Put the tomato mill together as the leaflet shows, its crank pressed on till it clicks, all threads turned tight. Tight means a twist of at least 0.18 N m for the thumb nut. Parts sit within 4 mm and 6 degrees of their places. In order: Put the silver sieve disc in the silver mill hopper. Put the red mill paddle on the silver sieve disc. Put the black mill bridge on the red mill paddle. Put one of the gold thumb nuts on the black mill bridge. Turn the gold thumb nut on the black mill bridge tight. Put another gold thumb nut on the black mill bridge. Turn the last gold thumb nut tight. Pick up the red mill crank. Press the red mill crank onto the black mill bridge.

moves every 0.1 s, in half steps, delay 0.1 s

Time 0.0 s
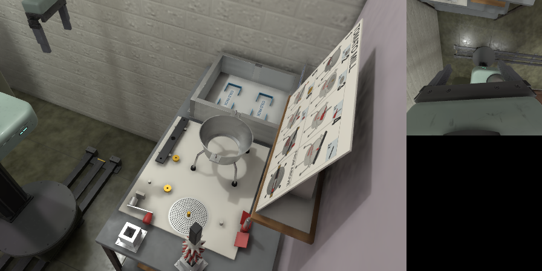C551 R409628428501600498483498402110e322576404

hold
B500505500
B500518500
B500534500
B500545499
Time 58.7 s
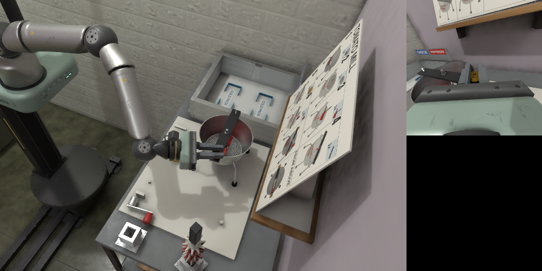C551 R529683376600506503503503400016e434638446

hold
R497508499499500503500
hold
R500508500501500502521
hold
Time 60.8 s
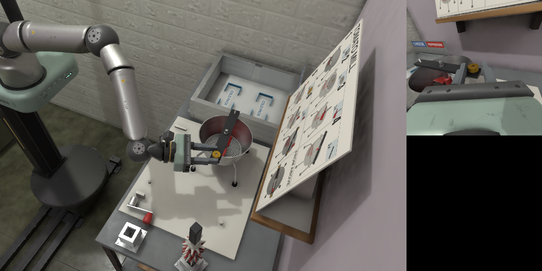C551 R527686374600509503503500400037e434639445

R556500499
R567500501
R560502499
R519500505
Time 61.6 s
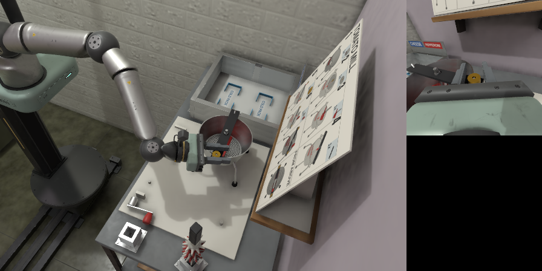C551 R536686376599513505505500400037e434642444

R467502503498486527500
R477500503496484527500
R488500503496484527500
R494502500495486526500
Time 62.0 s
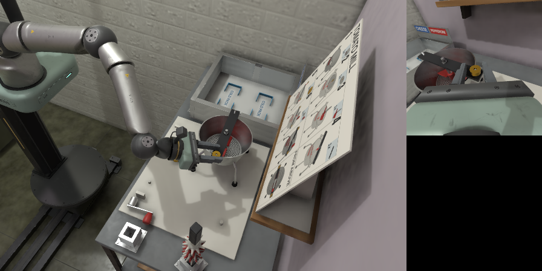C551 R529686377593533516516500401037e433638443

R498502501493486526500
R500502500493486526500
R498500501495486524500
R498500501495492515500
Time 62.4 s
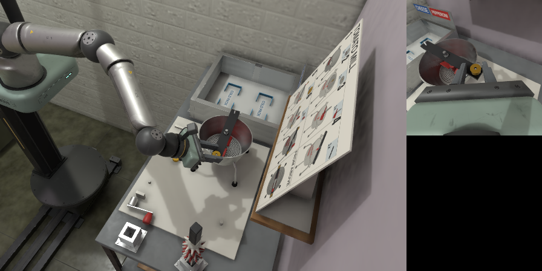C551 R528686377581554524528500404037e432639436

hold
hold
R500500500500500500483
hold
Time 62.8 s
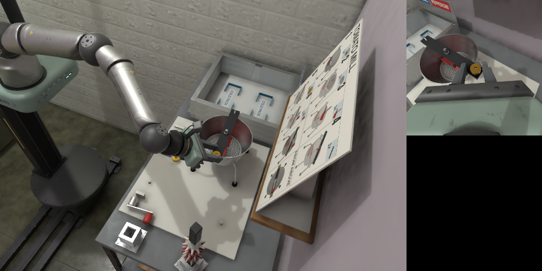C551 R528686377578558525530500405036e432640436

hold
R501500504502500499494
R501500502502502499500
R503500501500514500500
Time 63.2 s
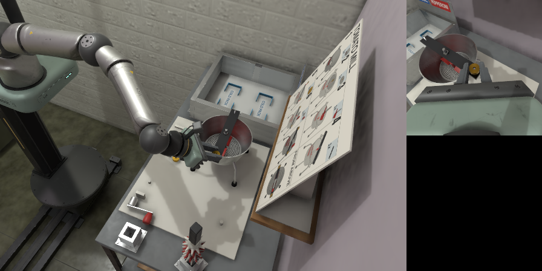C551 R528686376578558524530500404023e432639436

R503500501500528500500
R503500501500534500500
R503500501500536500500
R503500501500536500500
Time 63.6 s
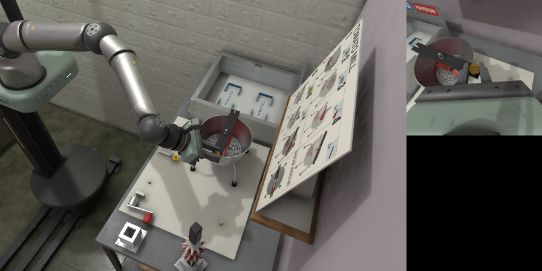C551 R528686376581558508509500400023e434636446

R503500501500534500500
R503500501500536500500
R501500502500536500500e507500555
R500502500502536499500
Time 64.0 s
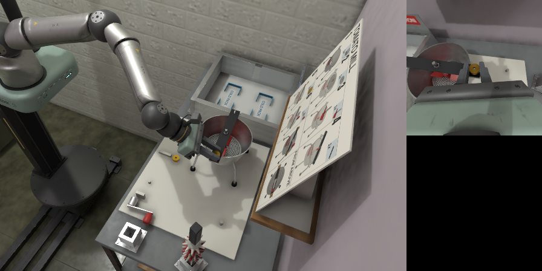C551 R528686375580558483480500402023e435633461

R501502502502534499500
R501500502500522500500
R499500503500510500500
hold
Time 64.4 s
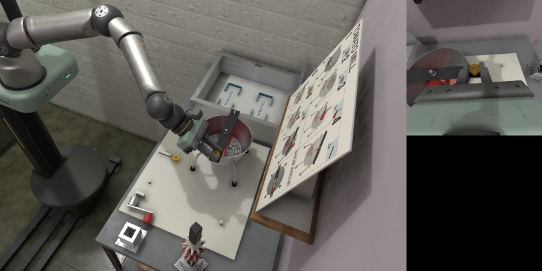C551 R528686375577557471465500406024e436633467

hold
R499502503502516499500
R499502503503530501500
R499502503501536502500
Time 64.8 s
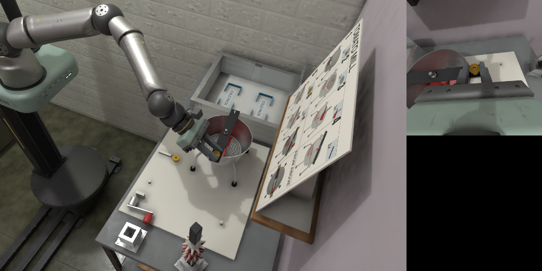C551 R528686375574557465457500410024e436633468

R501502502500534500500
R501500502500520500500
hold
hold
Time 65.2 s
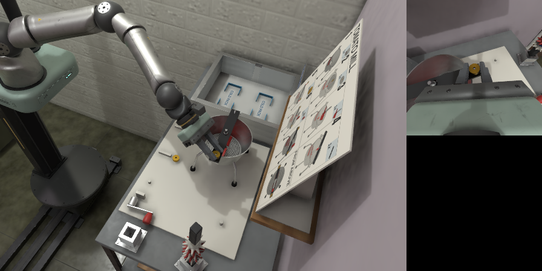C551 R528686375566558452441499419025e436634474

R501500504501502497513
hold
R498500501500500500500
hold
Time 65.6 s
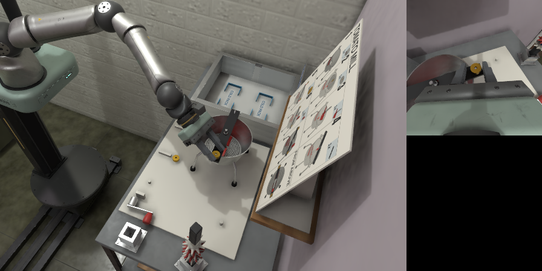C551 R528686375566557452441500419038e436634474

R496496501
R474478517500502500500
R446462532500502500503e482458557
R427476544500502500500e477460572
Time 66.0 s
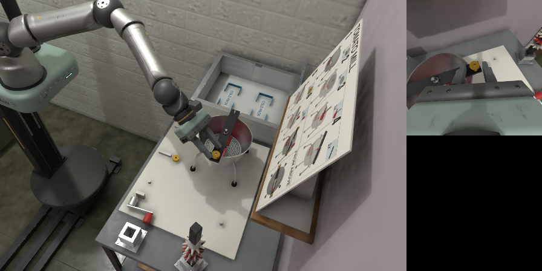C551 R522682379566557451440500420039e433629481

R418508544500504500500e479478575
R417528544500506500500e481496575
R420538547501506502500e482512574
R433556547501508502500
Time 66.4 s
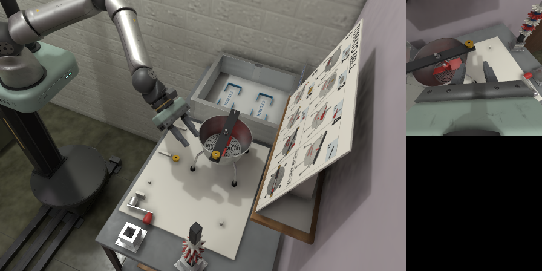C551 R506685388565557449438501422041e430626493

R446572543500510500500
R458582541500512500500
R467588537501514502500
R471590535501514502500
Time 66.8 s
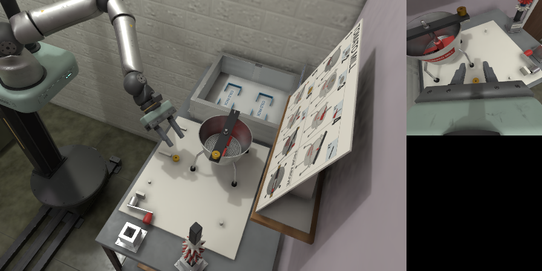C551 R494703398559558444431501428041e427639510

R475584534498512501500
R485550521
R496516506500502500500
hold
